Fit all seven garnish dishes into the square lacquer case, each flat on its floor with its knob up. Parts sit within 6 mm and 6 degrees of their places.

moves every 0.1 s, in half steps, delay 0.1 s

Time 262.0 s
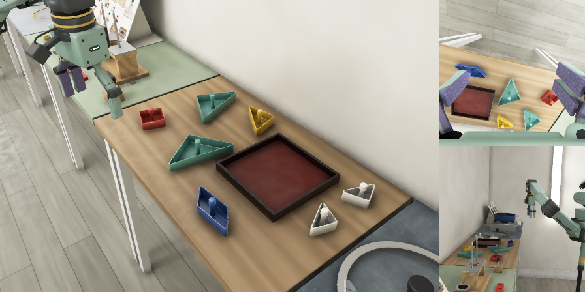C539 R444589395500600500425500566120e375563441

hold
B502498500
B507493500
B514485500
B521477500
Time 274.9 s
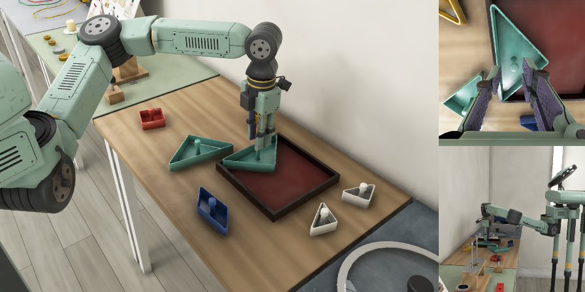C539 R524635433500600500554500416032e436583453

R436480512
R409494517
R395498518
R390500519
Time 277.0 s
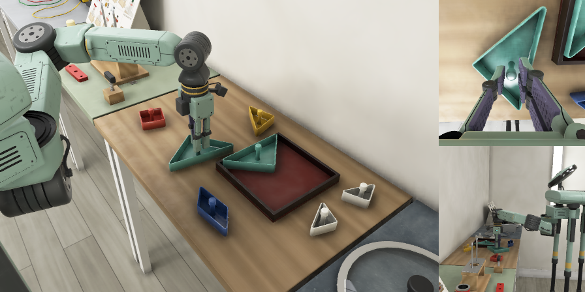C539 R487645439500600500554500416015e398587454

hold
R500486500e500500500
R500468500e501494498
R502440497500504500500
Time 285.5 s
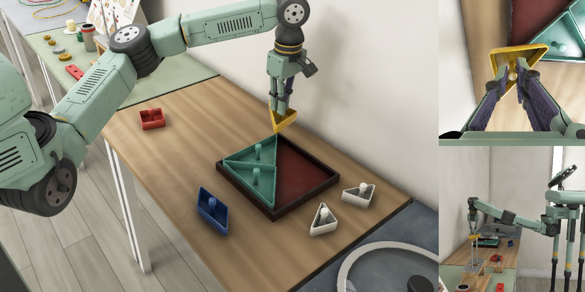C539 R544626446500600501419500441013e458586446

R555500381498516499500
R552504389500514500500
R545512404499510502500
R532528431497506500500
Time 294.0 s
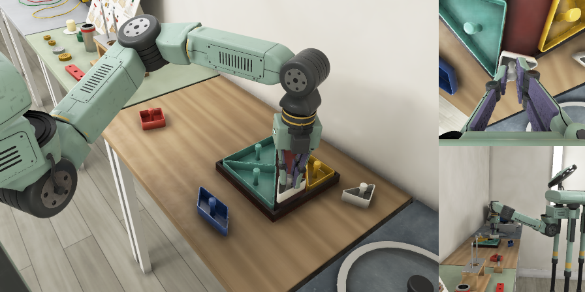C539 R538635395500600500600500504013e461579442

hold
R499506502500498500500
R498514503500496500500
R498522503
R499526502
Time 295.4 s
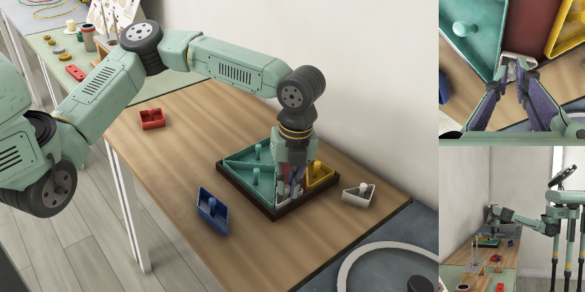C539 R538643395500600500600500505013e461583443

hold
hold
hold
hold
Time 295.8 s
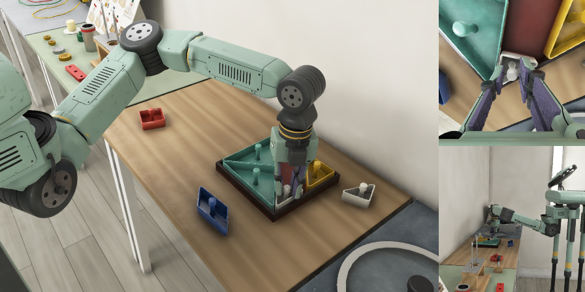C539 R538643395500600500600500505024e461583443

hold
R500486500500500500508
R498470499
R491450498
R481444495
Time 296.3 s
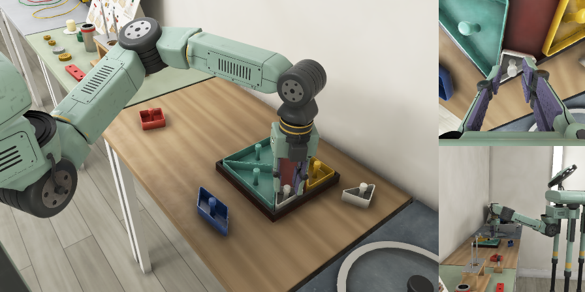C539 R537637395500600500600500505033e460580442

R458458493500498500500e472490511
R432480486500496500500e465518526
R408496483499494502500e447520533
R390500479499492502500e433504529
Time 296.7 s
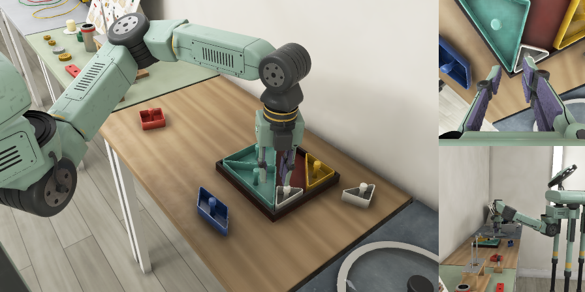C539 R524632392501600500600499508032e452580447

R386500478500492503500e426492524
R390502479500494503500e430494520
R408514483499494502500e442504516
R432524486499496502500
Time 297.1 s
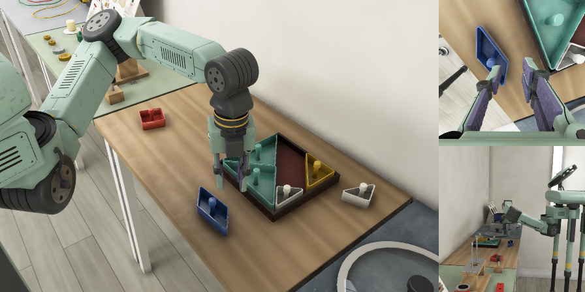C539 R502632388501600500599499513032e437580451

R462526491
R481524495
R494516498
hold
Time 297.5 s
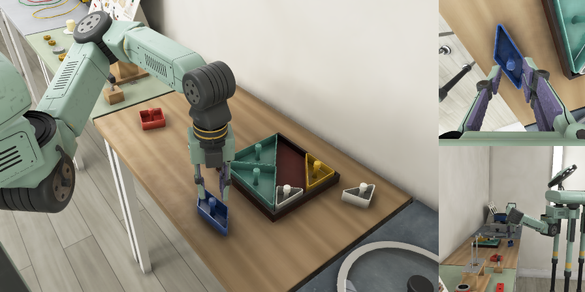C539 R497637387500600500599500513032e434581453

hold
hold
R500510500
R500520500
R500528500
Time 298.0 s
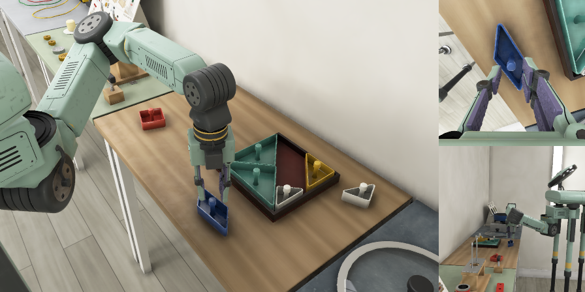C539 R497639387500600500599500513032e435582453

R500530500500498500495
R500524500
R500514500500500500468
R500506500
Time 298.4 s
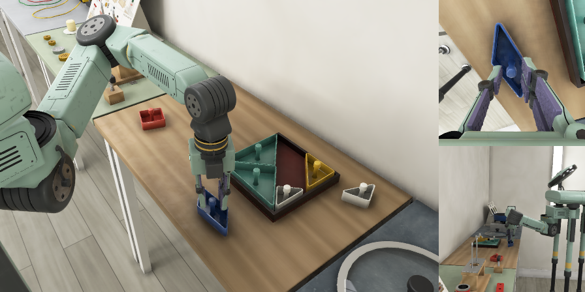C539 R497644387500600500599500514026e435583453

R500504500
hold
hold
R500488500
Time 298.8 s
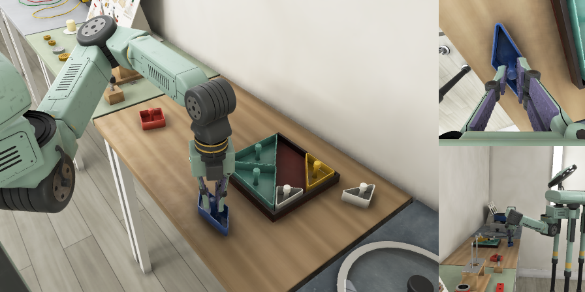C539 R497644387500600500599500514014e435583453

R500468500
R504440505e495482494
R510422510e496478492
R525424524500502500500e500480493
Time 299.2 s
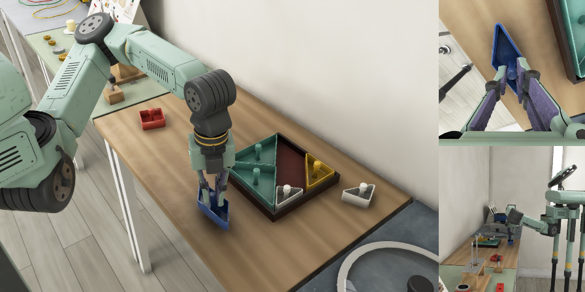C539 R497638387500600500599500514014e434581453

R543440540e508486493
R564466561500504500500e518500496
R577488574500504500500e526512499
R585498580501506498500e534516498
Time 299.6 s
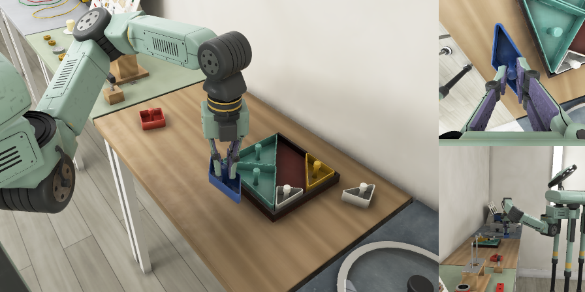C539 R505626395500600500599500512014e436579451

R587502581503508500500e538516496
R587502584503508500500
R585502583501508498500
R587500584502506497500
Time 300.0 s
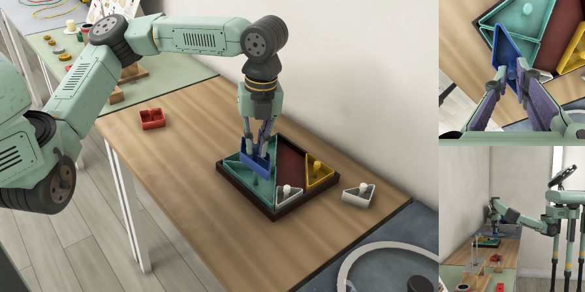C539 R525626414499600499600501507014e446583450

R585502580502506497500
R578506572
R566512562501504498500
R546528542
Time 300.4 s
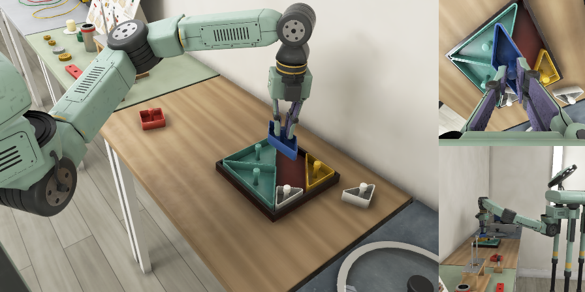C539 R542626429499600499600501503014e457585446

R528542526
R513542510
R505530504
hold
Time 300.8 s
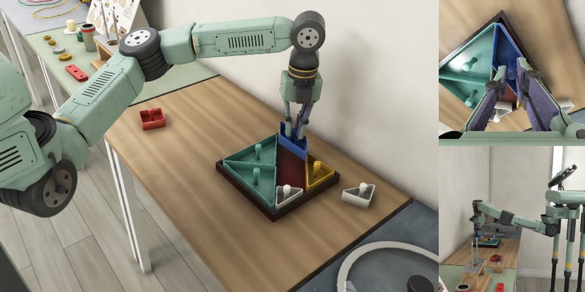C539 R547634434500600500600500502014e459589446

hold
R500500500
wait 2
R498506499500502500500
R497512498
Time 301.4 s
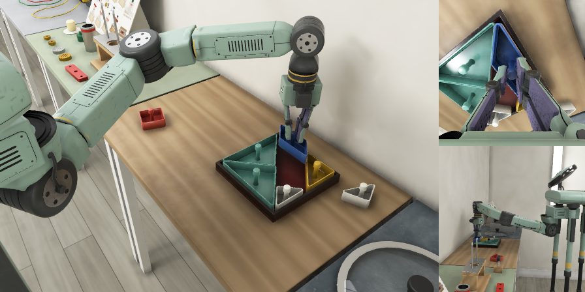C539 R547635434500600500600500502014e459589447

R497522498500502500500
R500526500
R500526503
R500522503500498500500e499518504
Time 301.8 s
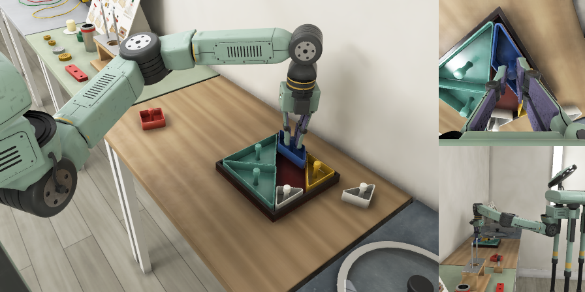C539 R547640434500600500600500501014e458591447

R499518502
R500512500
hold
hold
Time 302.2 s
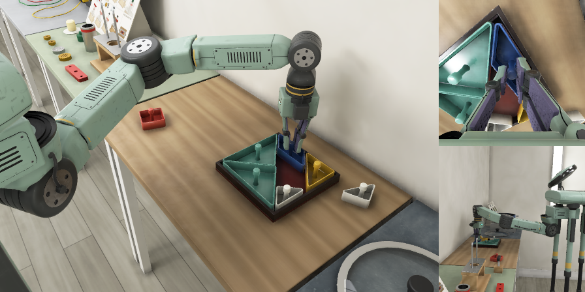C539 R547643434500600500600500502014e458594448

R500502500500500500510
hold
hold
hold
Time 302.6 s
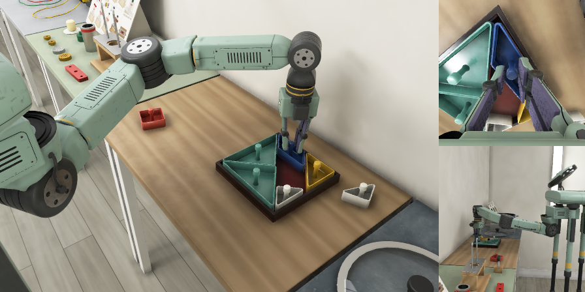C539 R547643434500600500600500502024e458594448

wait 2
R500486500500500500508
R500468500
R493450502
R482444507
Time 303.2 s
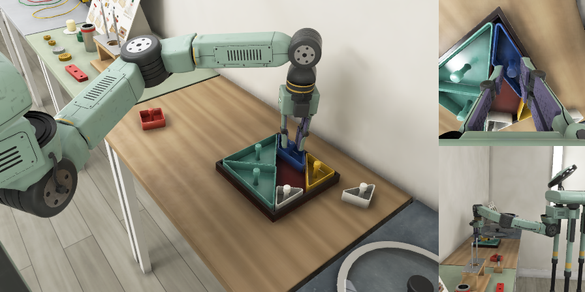C539 R547639434500600500600500502031e458591447

R460458520
R436478532
R413496539
R396500547
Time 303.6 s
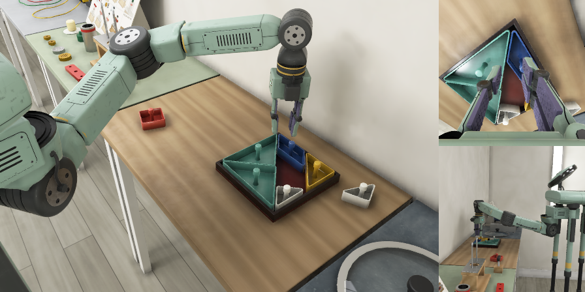C539 R537632439500600500600500502032e446588452

R390500549
R388500551e389514524
R390500549e391512515
R388500551e384484500
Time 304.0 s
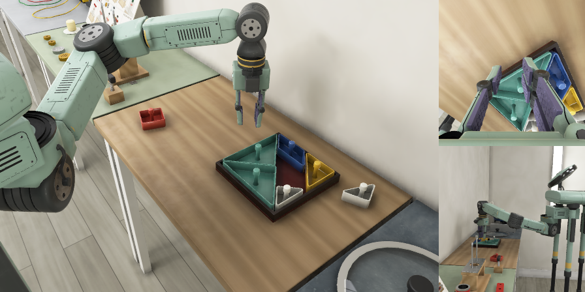C539 R517631448501600500600499502032e429589456

R388500551e384476490
R388500551e391492488
R390500549e398510485
R390500549
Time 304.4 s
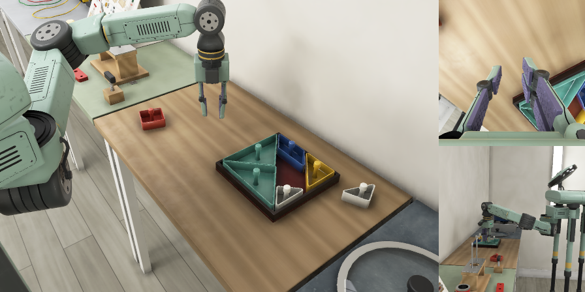C539 R491632460501600500600499502032e400588455

R387500550
R391500550e408486463
R394500550e414482457
R399502547
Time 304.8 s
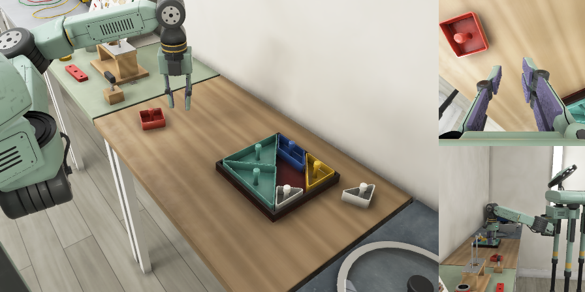C539 R468632471500600500600500502032e380587448

R414512537
R438522528
R466526515
R485524506
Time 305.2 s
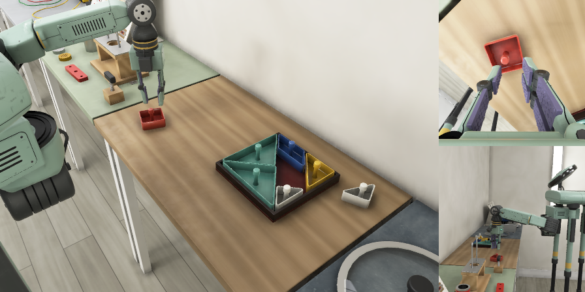C539 R453634477500600500600500502032e371589443

hold
R500506500
hold
hold
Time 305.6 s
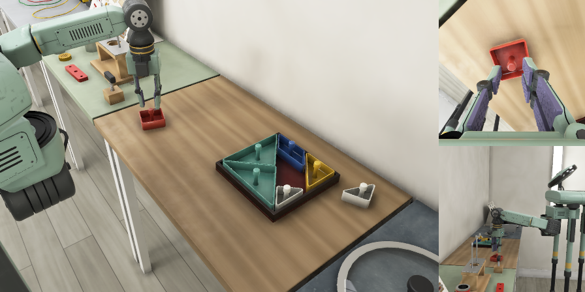C539 R451637478500600500600500502032e369591443

R500510500
R501522498
R500530500
R502528501501500498495
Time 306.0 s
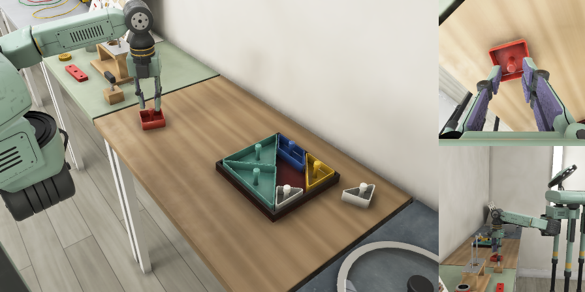C539 R451639478500600500600500502032e369592443

R500522500
R500514500500500500468
R500508500
hold
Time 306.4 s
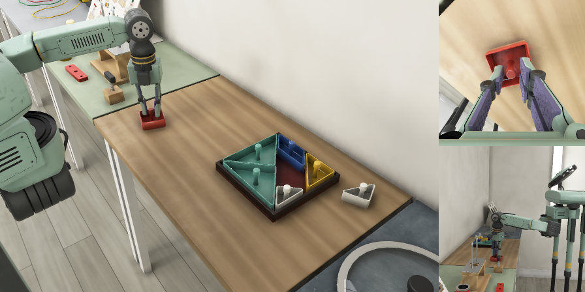C539 R451644478500600500600500502017e369594443

R500504500
hold
hold
R500488500
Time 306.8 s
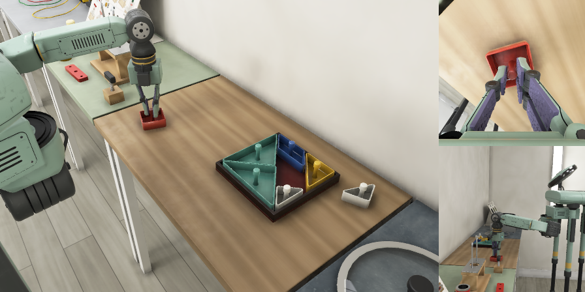C539 R451644478500600500600500502014e369594443

R501470498
R505440496
R512420491
R533422477500502500500
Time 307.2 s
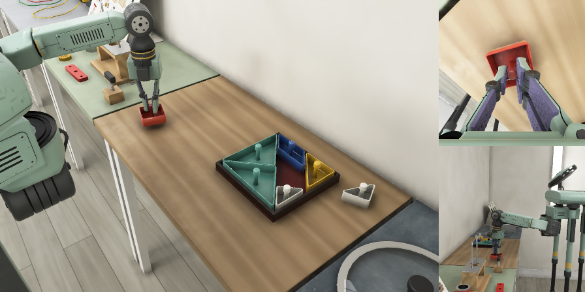C539 R452636478500600500600500502014e370589443

R553442460500504500500
R578468444500508500500
R593486430500510500500
R601498426500512500500e574486531
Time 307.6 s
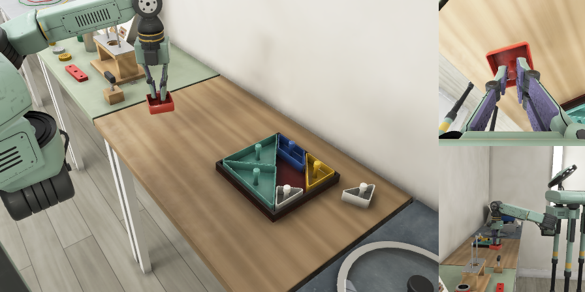C539 R464626468500600500600500498014e381582446

R600500425500514500500e580490531
R600500425498516499500
R600500425498518499500
R601500426498520499500
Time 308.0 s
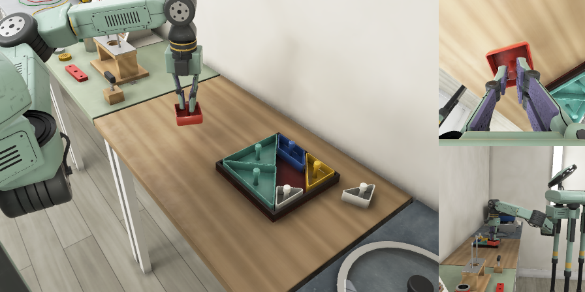C539 R485626453500600500599501487014e399579452

R604500423500522500500
R604500423501522498500
R604498423501522498500
R601500426500518497500
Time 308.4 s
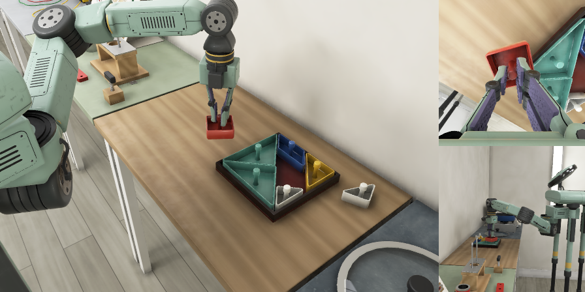C539 R506626437499600500596501472014e422576452

R601500426498516499500e611502486
R601500426498514499500e613502478
R599500427501512498500e609502470
R592504432501510498500
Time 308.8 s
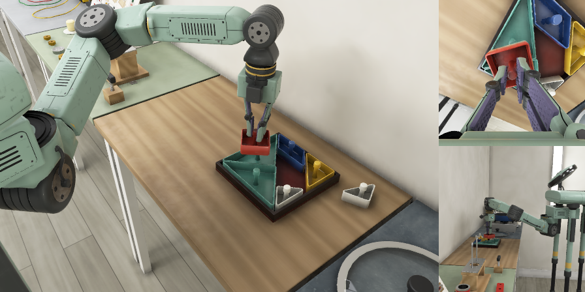C539 R527626421499600500592501461014e445576447

R579512442
R557528461500504497500
R534542478
R513538492
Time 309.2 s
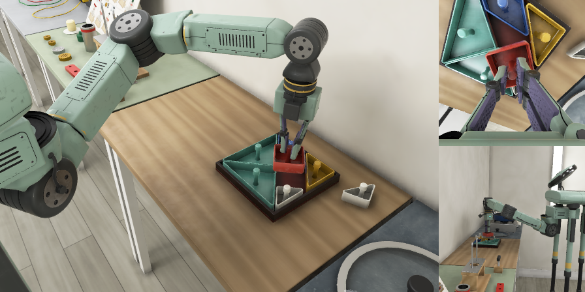C539 R541629410499600500590501457014e458578442

R503530500
R499514502
hold
hold
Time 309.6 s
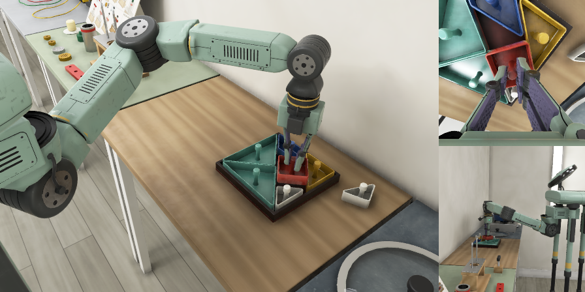C539 R543635409500600500590500457014e459580443

R498504499
R500512497
R500520497
R498524499
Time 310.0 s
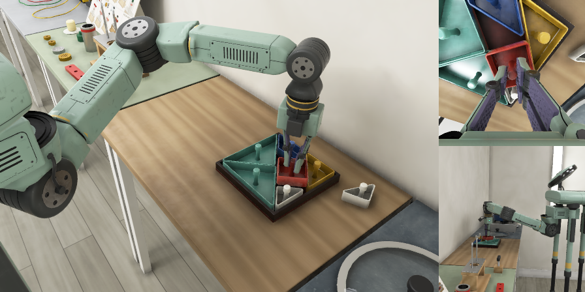C539 R543637409500600500590500457014e459581443

R498526499
R498524499
R501516498
R500510500
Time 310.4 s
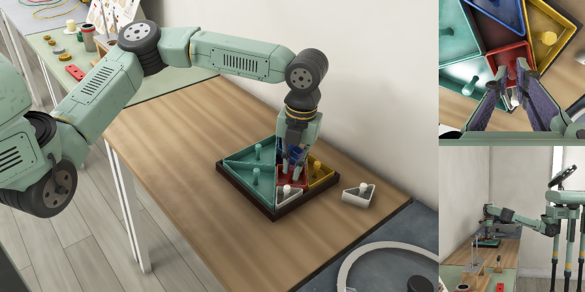C539 R543642409500600500590500457014e459583444

R500504500
hold
hold
R500500500500500500510
hold
